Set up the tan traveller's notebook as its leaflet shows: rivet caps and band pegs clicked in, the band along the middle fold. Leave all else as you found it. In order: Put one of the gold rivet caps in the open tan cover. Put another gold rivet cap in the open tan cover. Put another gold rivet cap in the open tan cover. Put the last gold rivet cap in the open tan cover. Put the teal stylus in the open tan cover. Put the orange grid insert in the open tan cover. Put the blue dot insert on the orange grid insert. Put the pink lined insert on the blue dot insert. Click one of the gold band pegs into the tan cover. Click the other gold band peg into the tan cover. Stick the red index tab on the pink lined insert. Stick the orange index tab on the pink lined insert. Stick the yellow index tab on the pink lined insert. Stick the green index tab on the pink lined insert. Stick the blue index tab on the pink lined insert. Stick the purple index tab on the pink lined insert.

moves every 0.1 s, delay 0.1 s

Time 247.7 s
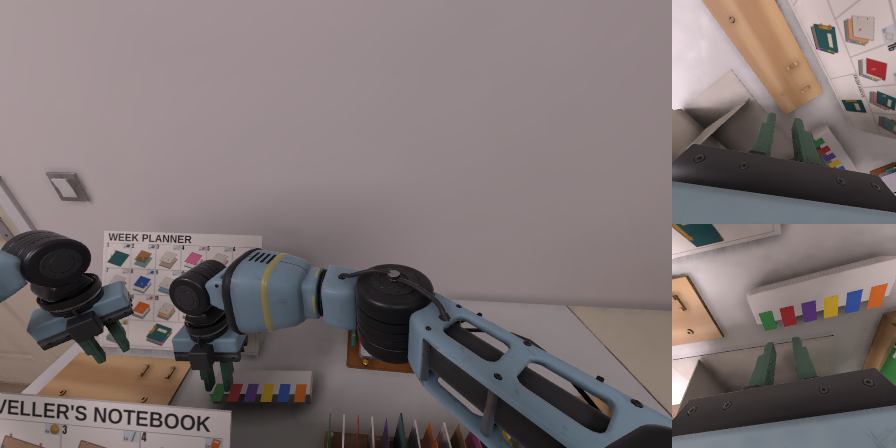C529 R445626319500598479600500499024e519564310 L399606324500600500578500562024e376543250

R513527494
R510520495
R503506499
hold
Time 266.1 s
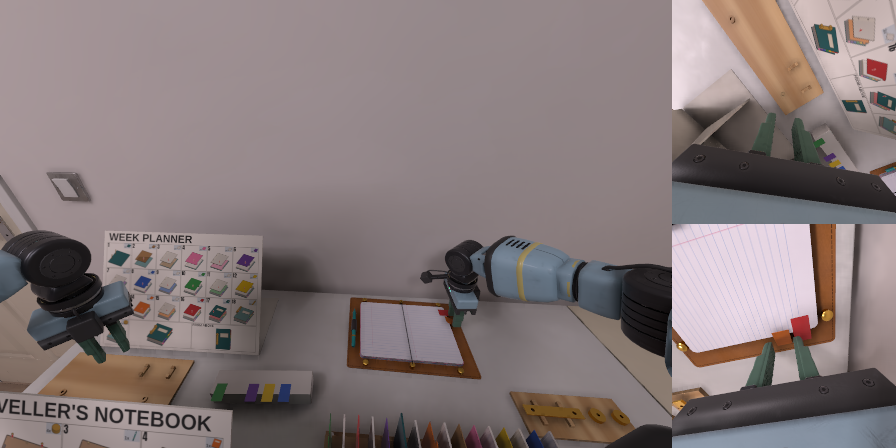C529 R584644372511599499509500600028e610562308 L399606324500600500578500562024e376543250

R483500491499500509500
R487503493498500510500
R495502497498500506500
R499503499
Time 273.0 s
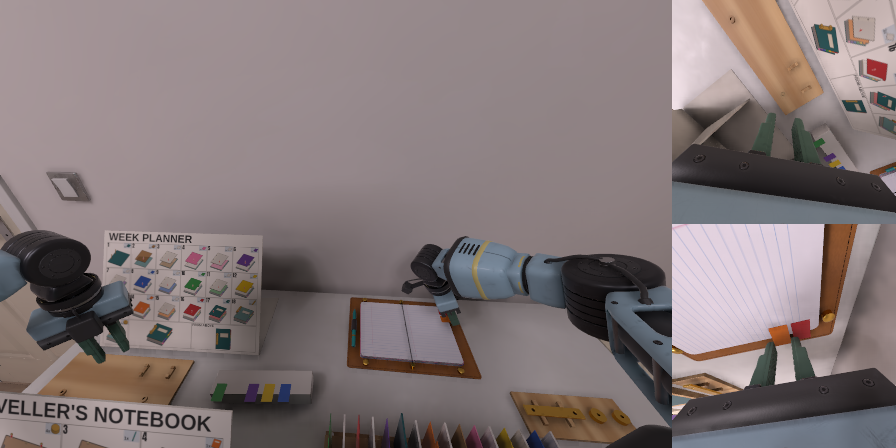C529 R585643373548588496509500600022e596563316 L399606324500600500578500562024e376543250

R500501500500500500506
hold
R500500500
hold
R498499498
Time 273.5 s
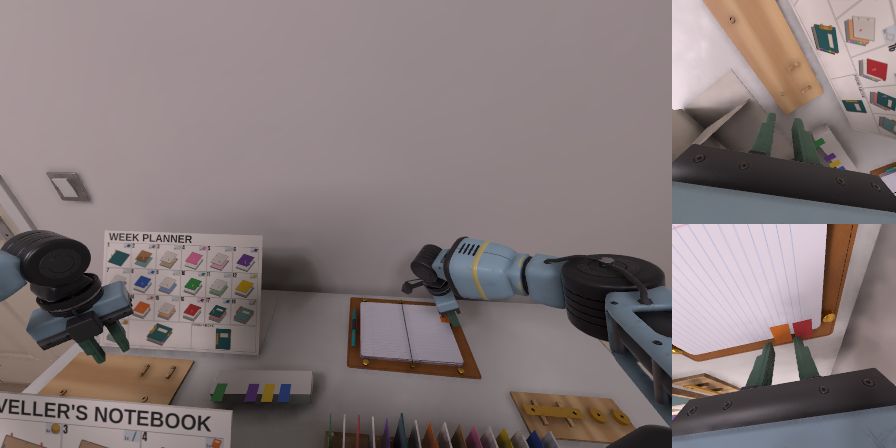C529 R585644373548588496509500600028e596563316 L399606324500600500578500562024e376543250

R493497494e500495501
R489497491499500503500
R486499491498500510500
R490502493498500510500
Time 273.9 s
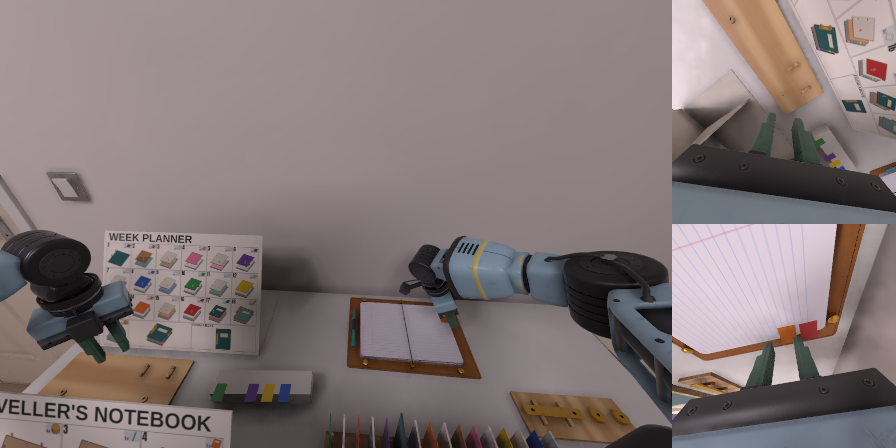C529 R581643370544590495509501600028e598562315 L399606324500600500578500562024e376543250

R495502496499500506500
R499503499499500502500
R499505500
R499505500
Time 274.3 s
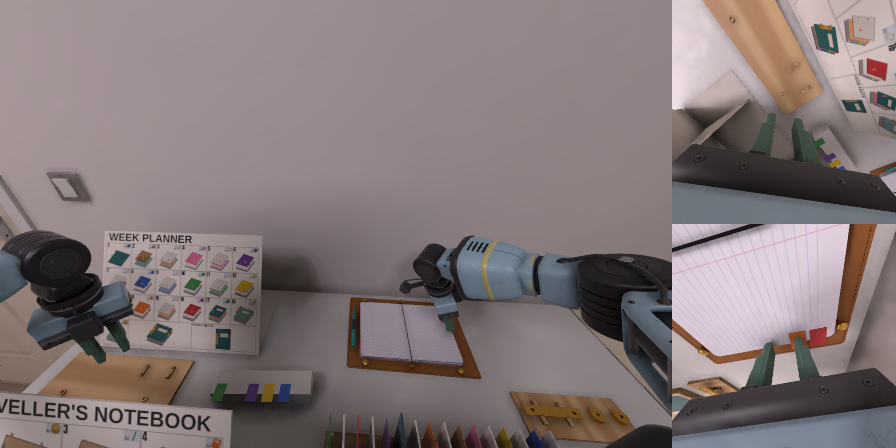C529 R579644369537593494508504600028e600562315 L399606324500600500578500562024e376543250

hold
hold
R500494500
R500486500
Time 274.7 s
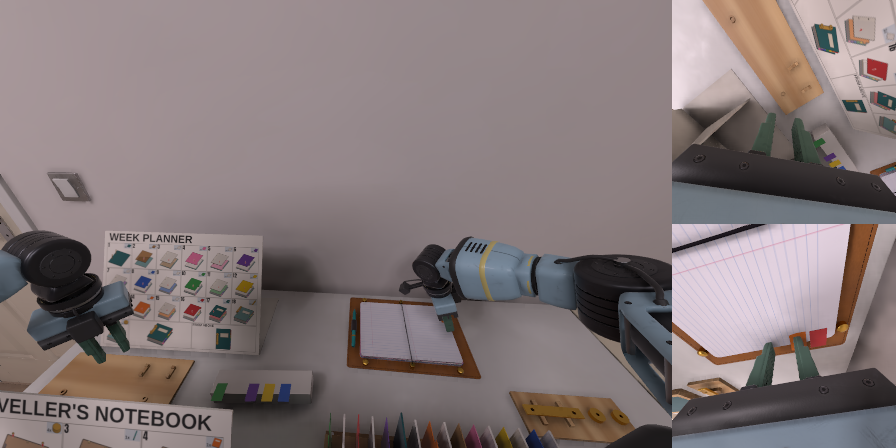C529 R579644369537593494509503600027e599563315 L399606324500600500578500562024e376543250

R500488500
hold
R500499500
hold
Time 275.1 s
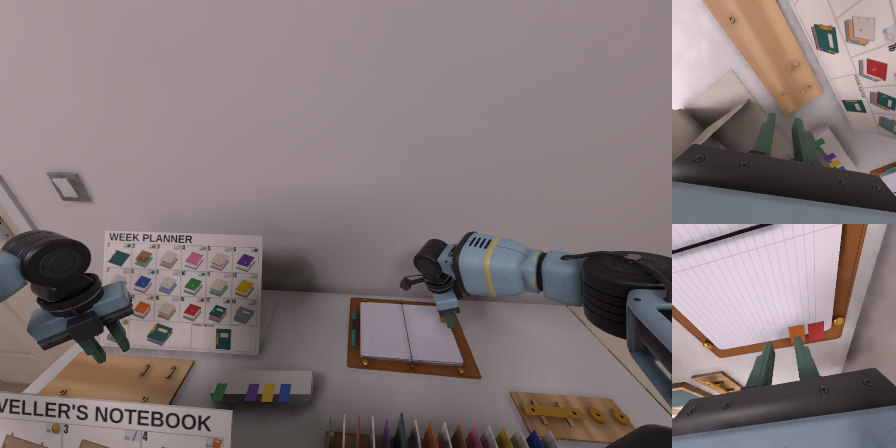C529 R579640369537593493508504600028e601561314 L399606324500600500578500562024e376543250

hold
hold
R480496490503507501497
R460493481505514502500e495496503
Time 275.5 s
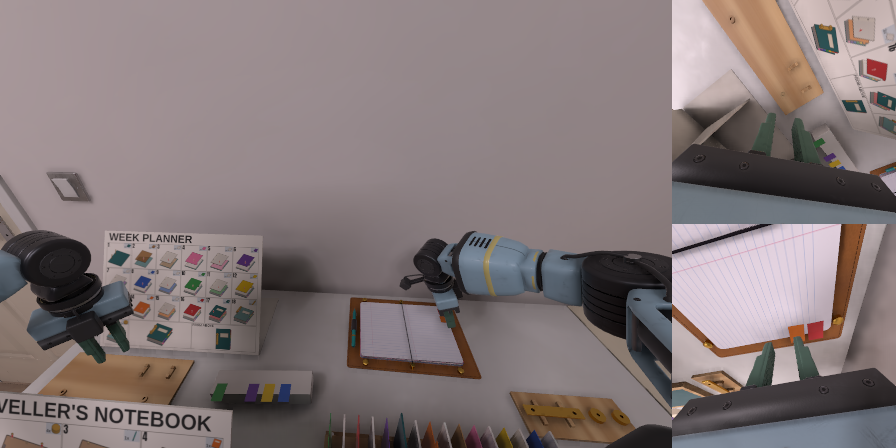C529 R578640368537593493510503599028e600561314 L399606324500600500578500562024e376543250

R453491478505515503500e492495505
R452491478505515503500
R452491478505516503500
R453491479506516504500
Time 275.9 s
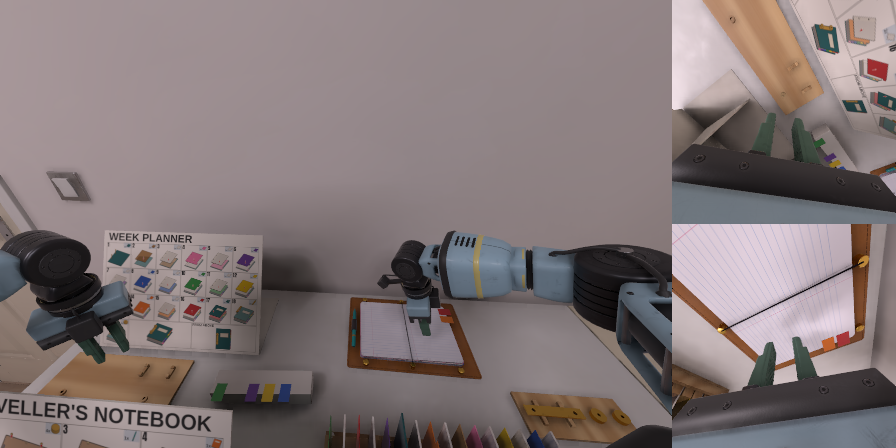C529 R554635357530595494536494593025e596559317 L399606324500600500578500562024e376543250

R453492479505516504500
R453494479504515503500e479499508
R452496479504515503500
R451496480504516503500
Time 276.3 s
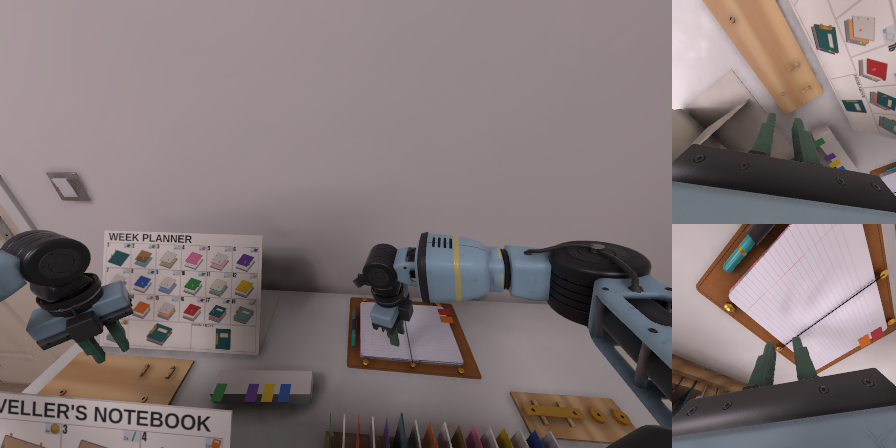C529 R533632348524597496557489582025e588560320 L399606324500600500578500562024e376543250

R451497480504516503500
R452497481503515504500
R452497481503515504500e469502505
R451498481504515503500e466501504
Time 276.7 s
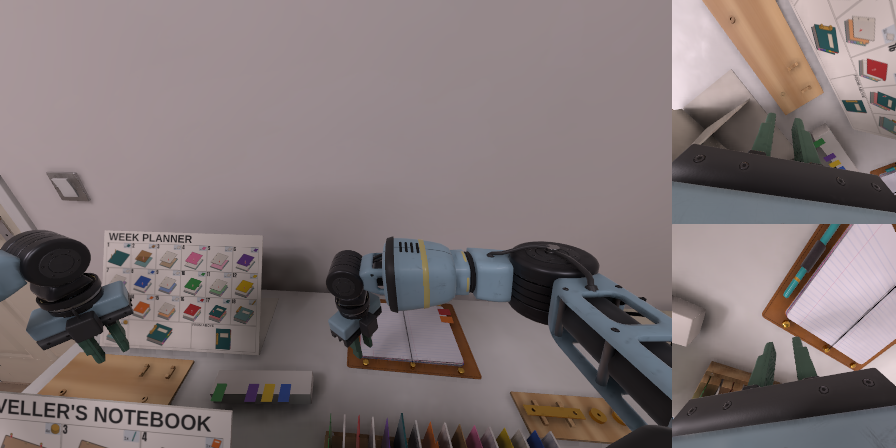C529 R511631339518598496575489565025e574562322 L399606324500600500578500562024e376543250

R451499480504516504500e466504502
R452501479503518505500e468507500
R452501478503522505500e468508498
R453503477503524505500e468509497
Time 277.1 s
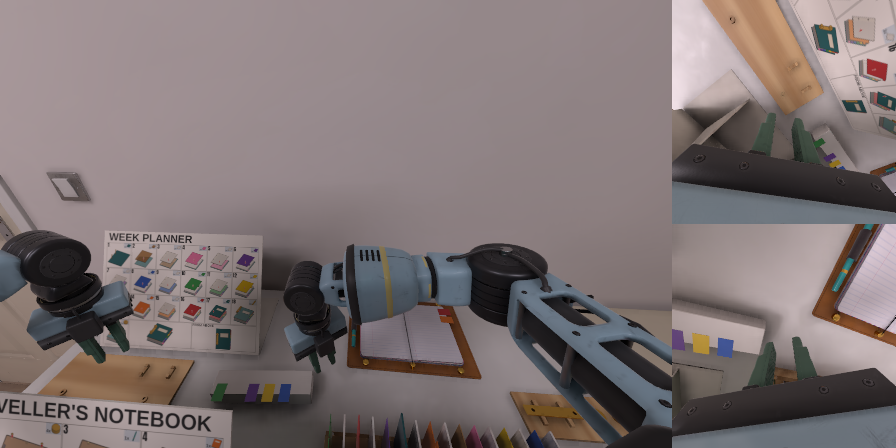C529 R492631332512599497589490545025e563563323 L399606324500600500578500562024e376543250

R453504477503524506500e468509495
R454506478503523506500e469510493
R461509481502520505500e473510492
R472513485501515504500
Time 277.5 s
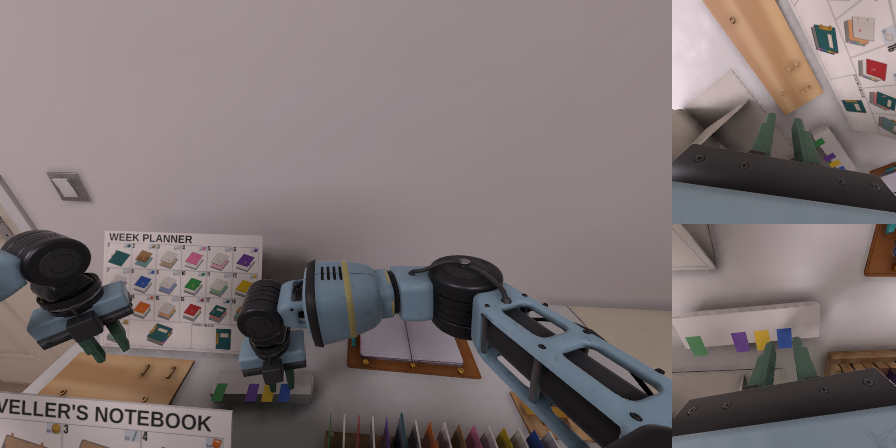C529 R470634321503600499600497507025e545569320 L399606324500600500578500562024e376543250

R485509493501508503500
R495503498
hold
R500500500500500500500
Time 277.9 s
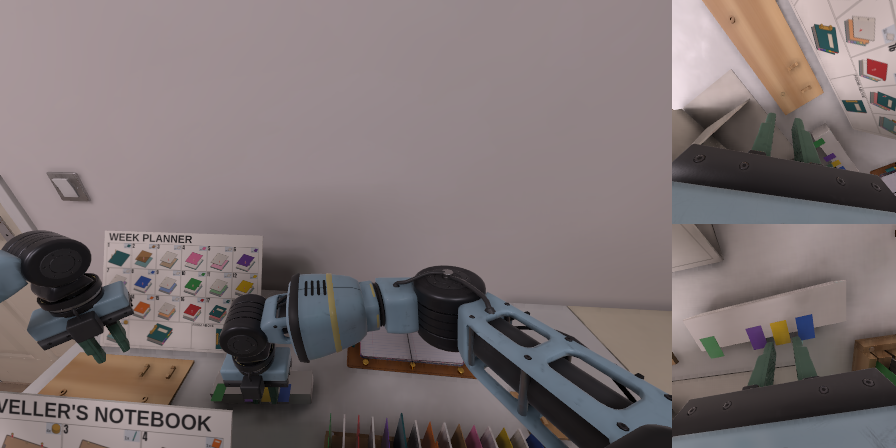C529 R466636319500600500600500499025e542571318 L399606324500600500578500562024e376543250

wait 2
R500503500
R500507499
R500507499
R500505500
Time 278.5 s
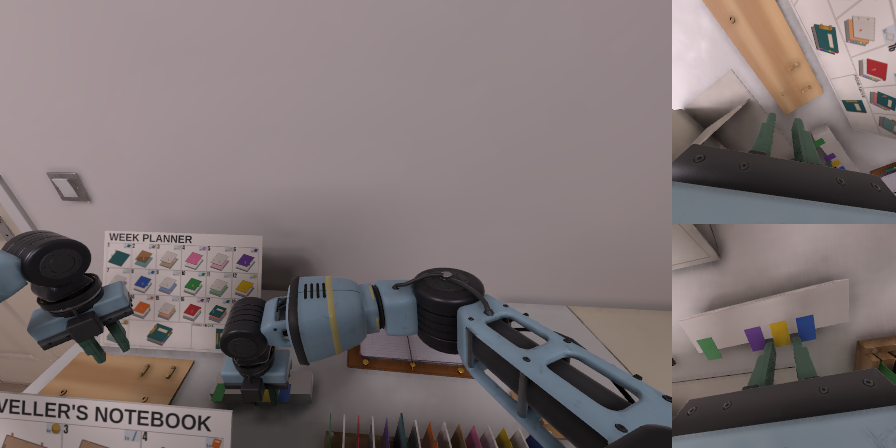C529 R466638318500600500600500499025e542572318 L399606324500600500578500562024e376543250

hold
hold
R500501500
R499498500
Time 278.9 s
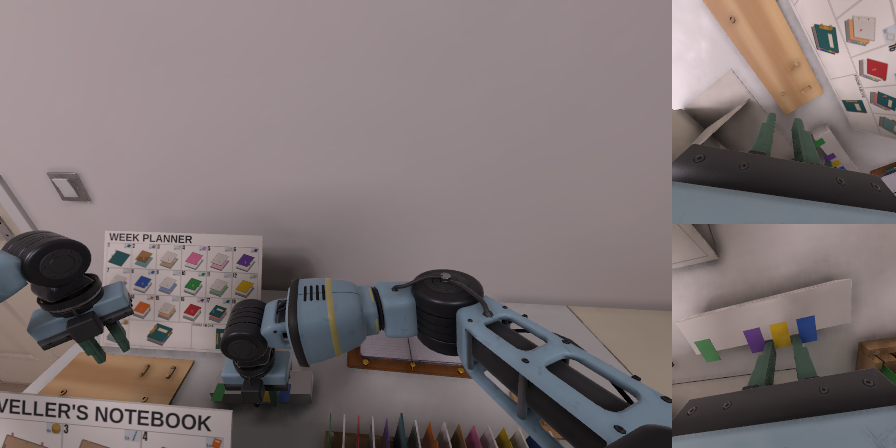C529 R466639318500600500600500499025e542572318 L399606324500600500578500562024e376543250

R499499500
R500502500
hold
hold
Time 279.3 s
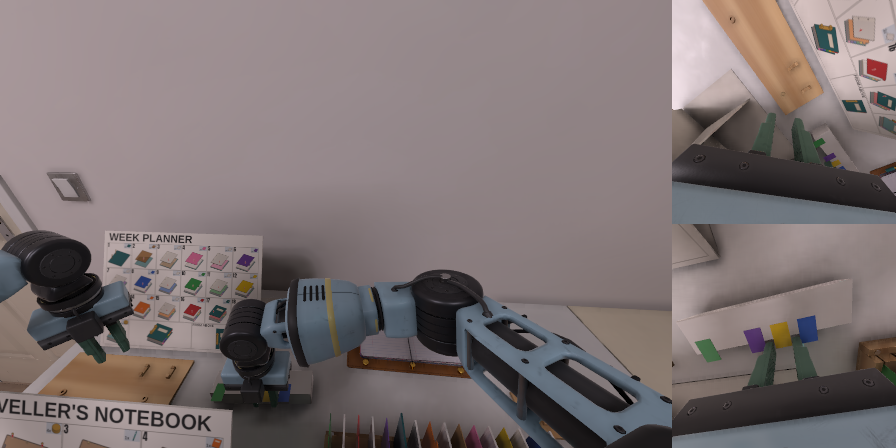C529 R466639319500600500600500499025e541572318 L399606324500600500578500562024e376543250

hold
R500500500500500500495
hold
hold
hold
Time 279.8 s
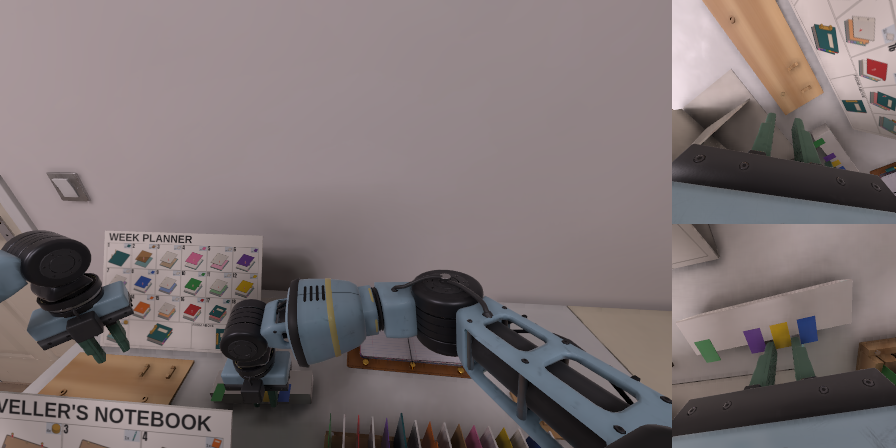C529 R466639319500600500600500499022e541572318 L399606324500600500578500562024e376543250

R500498500
R500494500
R509488503500496500500
R524484510500490500500
R538486516500486499500e536487510
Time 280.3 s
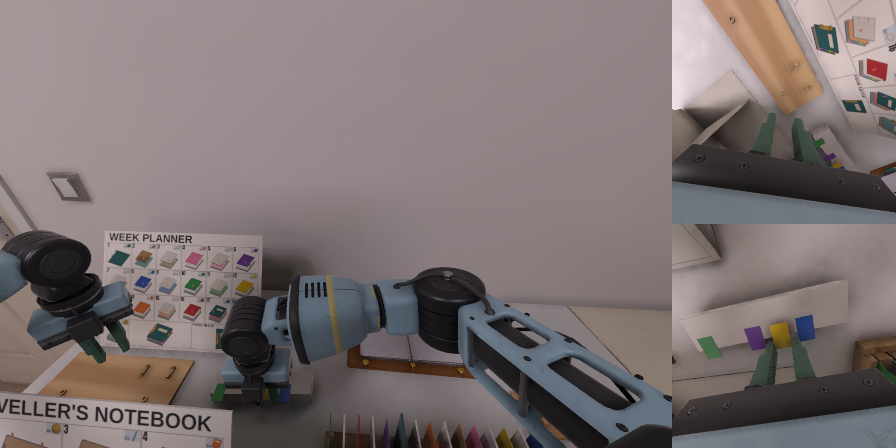C529 R467636319500600500600500502022e543571319 L399606324500600500578500562024e376543250

R547491520499482498500e542487509
R551495521499480498500e546490506
R552496521499480498500e547491502
R552497521499480498500e546491499
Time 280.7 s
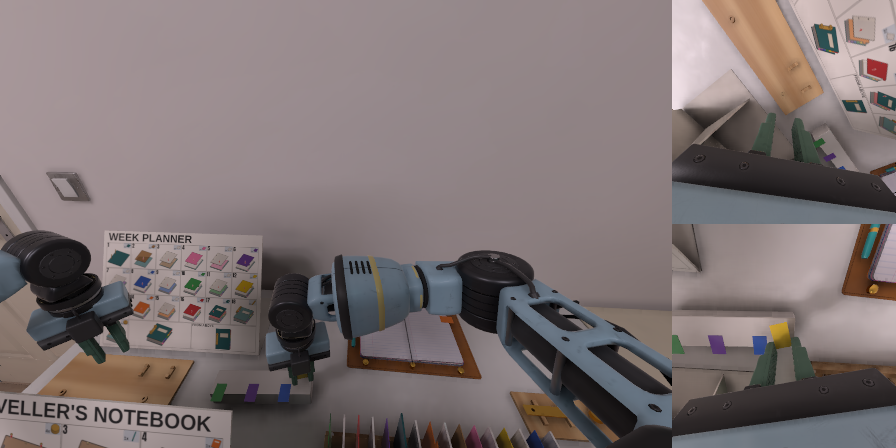C529 R487632327502600500596498528022e561566322 L399606323500600500578500562024e376543250

R551498522499480499500e544492496
R550500522499481499500e542494494
R550501522499482498500e539494492
R551503522499482498500e536495490
